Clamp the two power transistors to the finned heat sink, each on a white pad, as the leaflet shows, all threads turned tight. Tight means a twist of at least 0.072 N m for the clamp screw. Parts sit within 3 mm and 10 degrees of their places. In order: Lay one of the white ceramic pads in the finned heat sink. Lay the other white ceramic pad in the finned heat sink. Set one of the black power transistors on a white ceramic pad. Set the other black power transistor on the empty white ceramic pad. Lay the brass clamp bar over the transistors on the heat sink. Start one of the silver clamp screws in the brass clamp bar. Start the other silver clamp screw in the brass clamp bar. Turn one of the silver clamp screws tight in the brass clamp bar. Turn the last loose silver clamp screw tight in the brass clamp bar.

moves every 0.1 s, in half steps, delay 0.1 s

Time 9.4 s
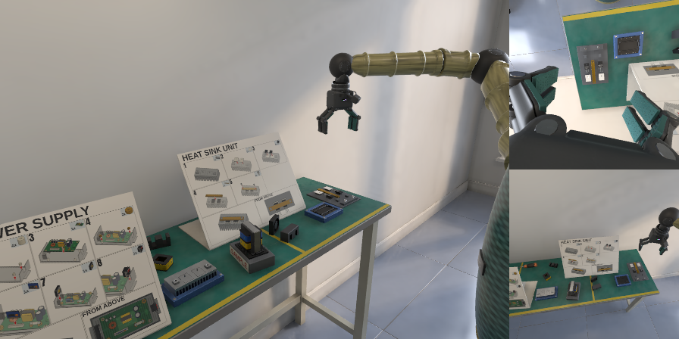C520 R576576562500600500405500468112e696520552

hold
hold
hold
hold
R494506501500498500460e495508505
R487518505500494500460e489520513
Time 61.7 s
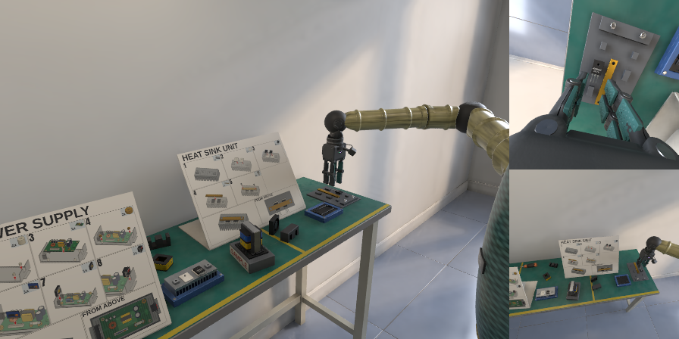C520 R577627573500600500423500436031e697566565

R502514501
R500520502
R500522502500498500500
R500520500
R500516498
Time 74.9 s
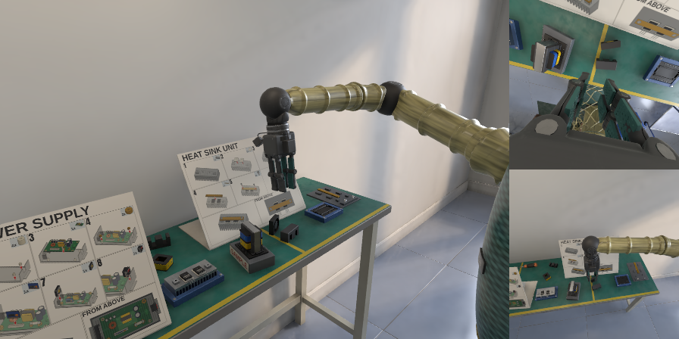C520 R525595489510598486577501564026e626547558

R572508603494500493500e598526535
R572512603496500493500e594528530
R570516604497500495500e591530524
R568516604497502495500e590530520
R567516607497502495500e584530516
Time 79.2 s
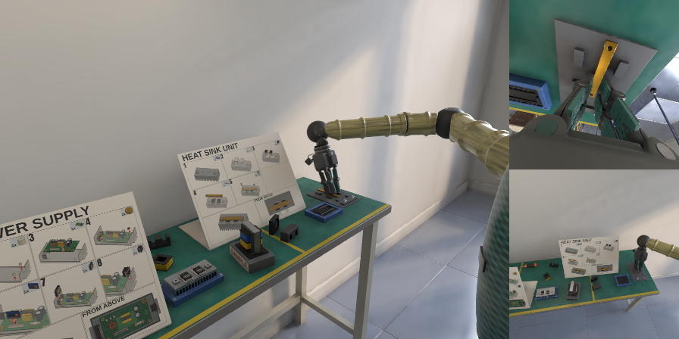C520 R575635565523593471578500563013e681571568

hold
hold
R500486498
R500468498
R500440498502502500500
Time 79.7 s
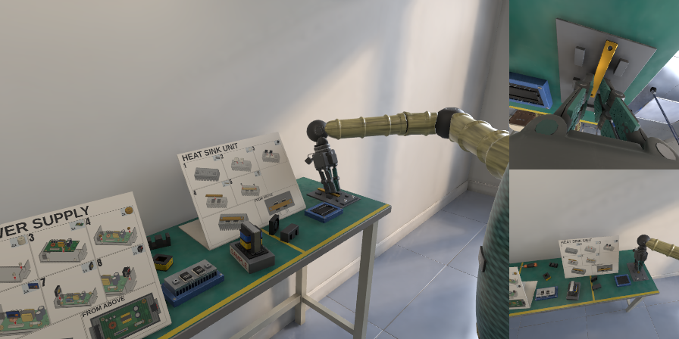C520 R575632565523593471578500563013e681570568

R499416494502508500500
R489400480504514501500
R478396462504520501500
R461412438504524501500e475478500
R448436416504526501500e463482501
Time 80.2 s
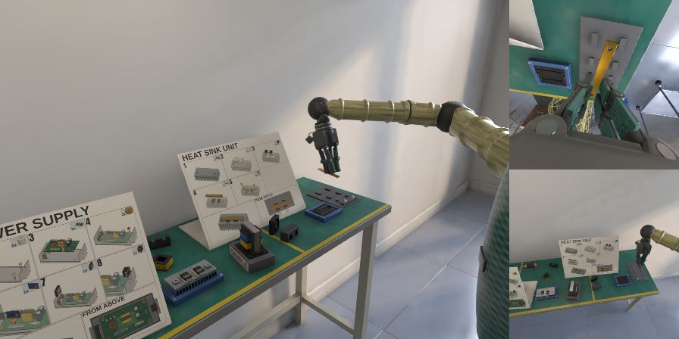C520 R572609560519594471585499552013e681565567

R440460402504524501500e455482501
R437472398504524501500e451478500
R438478396502526501500e448478499
R438478396503526503500e446480497
R436478397503524503500e437480495
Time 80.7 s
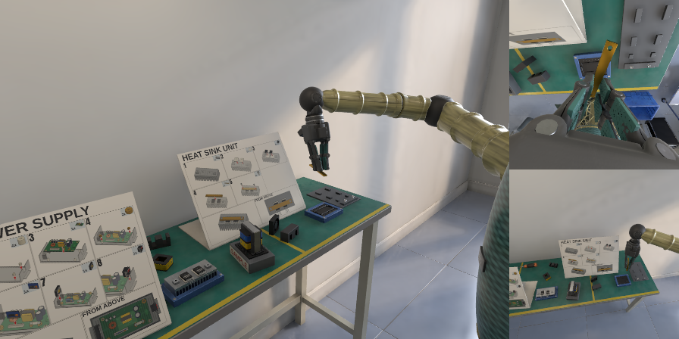C520 R554599531511595472596498528013e665558567

R436478397500524502500e432476493
R436480395500526502500e429472489
R436480397501526504500e431472487
R434478397501526504500e426472484
R434480395500526502500e420468479
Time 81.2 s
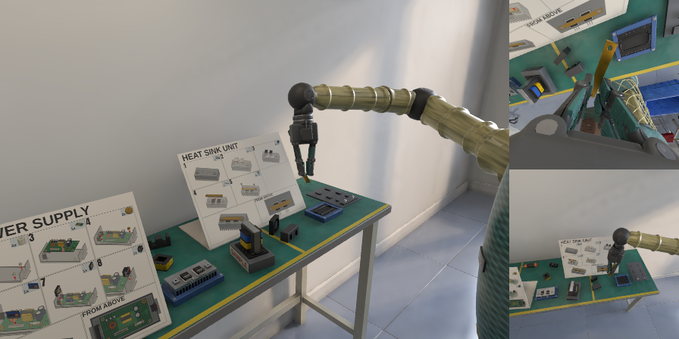C520 R538594506503596473600499508013e650553565

R433482398500524502500e419466475
R433484398499524504500e418470471
R431484398499526504500e417470467
R429488400499526502500e414470462
R425490401499526502500e412470456
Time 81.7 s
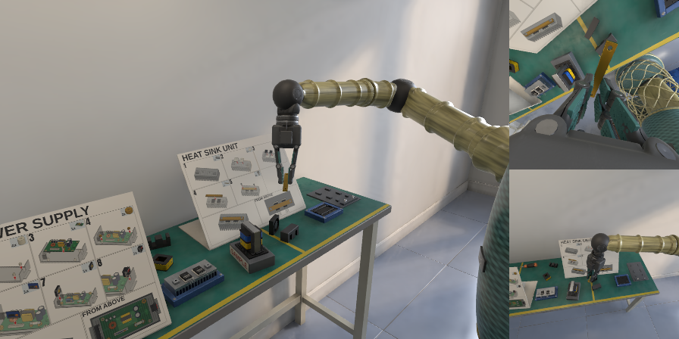C520 R520589478496596473599500484013e627544557

R423494402499524504500e413472452
R421498402497524505500e412476448
R418504407497526503500e416476445
R415510410497526503500e415484441
R412516415497526505500e416492439
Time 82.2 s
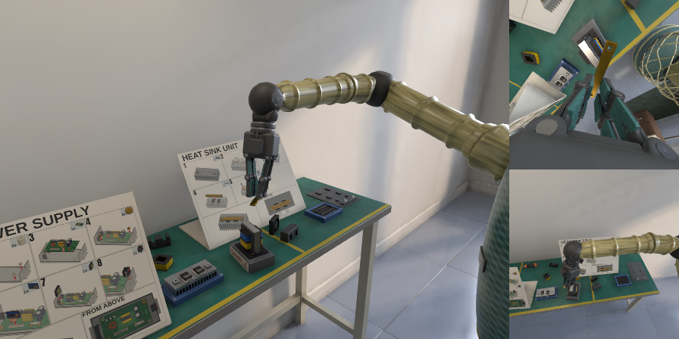C520 R500588452488596474592501461013e603536544

R406528425497526505500e416502437
R403540436497524505500
R401550445495524505500
R402556449495526503500e429524440
R408568455495526503500e434534445
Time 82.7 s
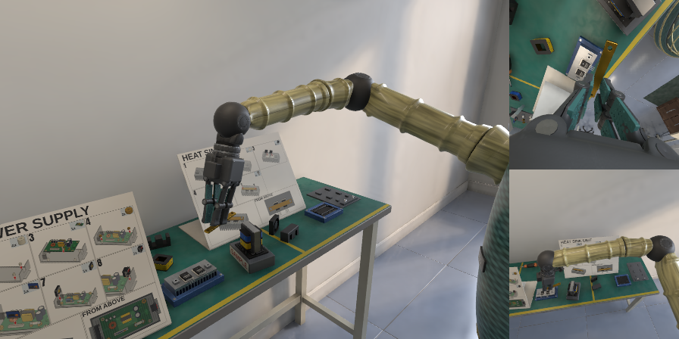C520 R472599432480594474579501439013e577537523

R416578464495524505500e444536450
R442578476495520505500e461534467
R470568487497516505500e478530485
R487550497499512502500
R496532501499506502500
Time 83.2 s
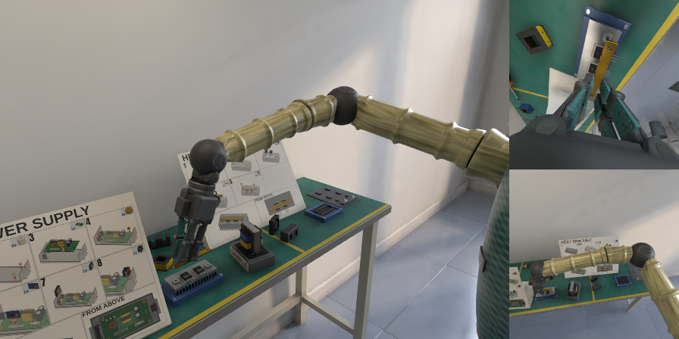C520 R459616426473593475568500427013e568544515

R500516500
R500506500
R500502502
hold
R500500500
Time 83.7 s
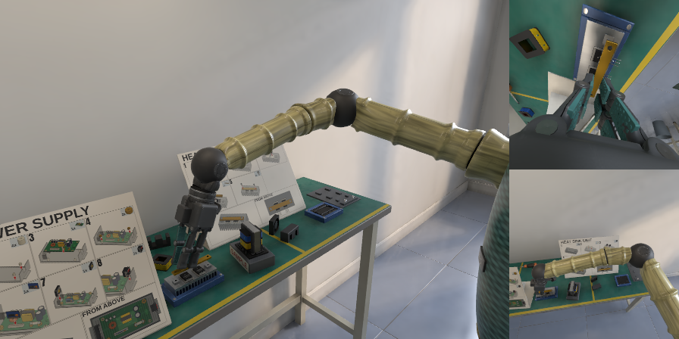C520 R459620426472593475567500426013e567546515

hold
hold
R500504500500502500500
R498508500
R498508500
R499508502
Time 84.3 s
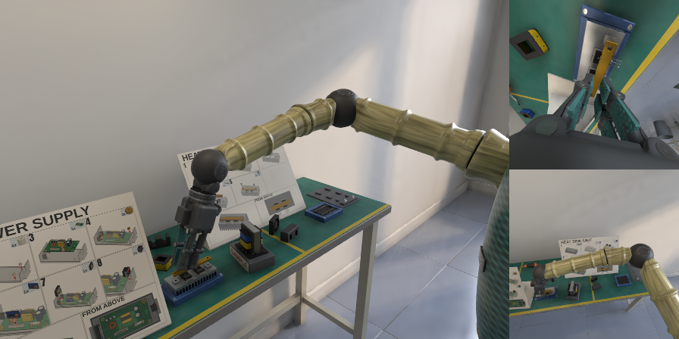C520 R458621426472593475566500425013e567546515

R499508502
R498510500
R500510498
R500508500
R500506500
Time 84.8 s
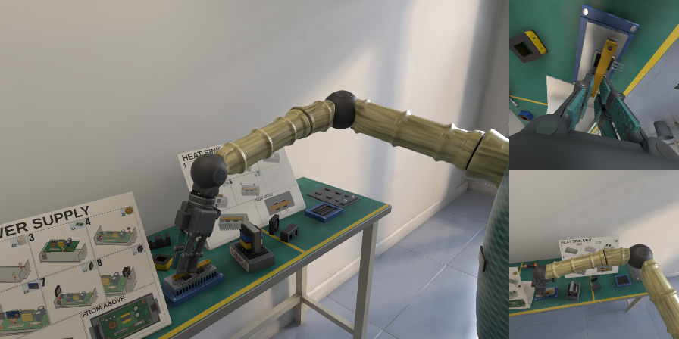C520 R458624427472593475567500425013e567548515

R500504500
hold
R502502500
R502502500
R500504500
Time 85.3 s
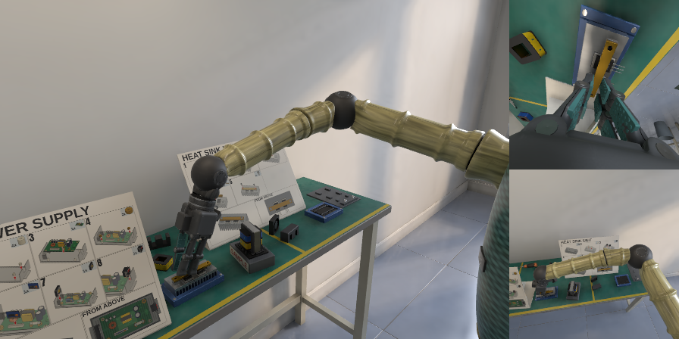C520 R458625427472593475566500425013e567548515

Re498508500
R500500500
hold
hold
hold
hold
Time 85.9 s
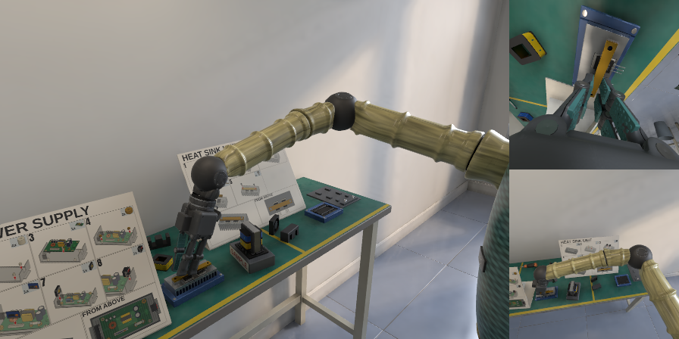C520 R458625427472593475567500425013e567549515

hold
R501498498e499492496
hold
hold
R500500498500502500510
R500500500500502500505
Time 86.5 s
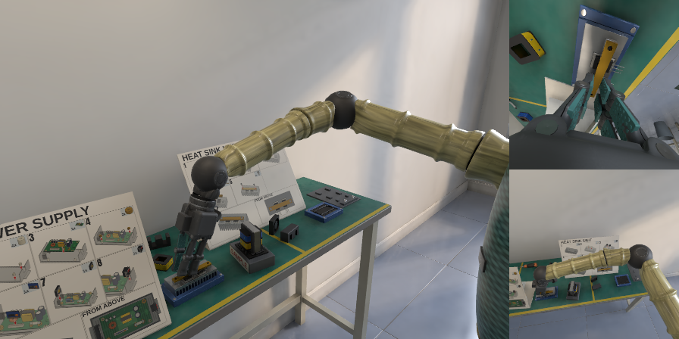C520 R458625427472593475566500425013e567548515

R500500500500500500500
hold
hold
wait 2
R500498498
R500496498
